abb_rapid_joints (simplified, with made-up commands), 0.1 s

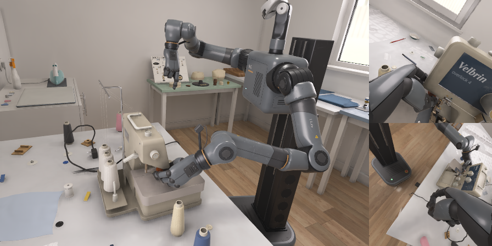R joints 83 52 -53 108 97 -101 -30, 521 -89 1073, 22 -52 -83, -16 82 -55, 0, tips 35 77 95, 30 110 121, 6 40 65, -13 38 60. L joints -10 36 8 115 34 -49 86, 573 397 863, 59 -62 -51, -60 -77 24, 6, tips 16 -30 123, 25 -60 125, 6 -45 64, -14 -43 57. Torso joints 594. Base. Camera 605 1051 1312, -14 -91 -38, -99 12 6
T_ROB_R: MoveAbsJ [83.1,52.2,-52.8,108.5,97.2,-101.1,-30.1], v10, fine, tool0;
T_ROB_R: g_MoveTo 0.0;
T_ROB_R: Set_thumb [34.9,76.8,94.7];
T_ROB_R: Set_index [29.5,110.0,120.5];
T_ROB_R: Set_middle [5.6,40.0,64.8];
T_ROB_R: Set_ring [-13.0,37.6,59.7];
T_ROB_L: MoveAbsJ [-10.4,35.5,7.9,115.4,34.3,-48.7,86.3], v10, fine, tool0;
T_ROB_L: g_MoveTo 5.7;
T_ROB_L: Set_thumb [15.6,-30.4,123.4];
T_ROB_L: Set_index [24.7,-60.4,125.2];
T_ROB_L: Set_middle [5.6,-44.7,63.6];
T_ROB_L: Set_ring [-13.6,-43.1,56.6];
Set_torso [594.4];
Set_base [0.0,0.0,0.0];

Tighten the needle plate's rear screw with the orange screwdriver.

T_ROB_R: Set_thumb [34.9,76.7,94.3];
T_ROB_R: Set_index [29.4,109.6,120.6];
T_ROB_R: Set_middle [5.6,40.0,64.7];
T_ROB_R: Set_ring [-12.8,37.7,59.6];
T_ROB_L: MoveAbsJ [-9.9,28.3,6.5,116.9,19.3,-51.3,94.9], v300, fine, tool0;
T_ROB_L: g_MoveTo 0.0;
T_ROB_L: Set_thumb [21.4,-53.9,115.5];
T_ROB_L: Set_index [22.6,-36.6,114.9];
T_ROB_L: Set_ring [-13.5,-43.2,56.6];
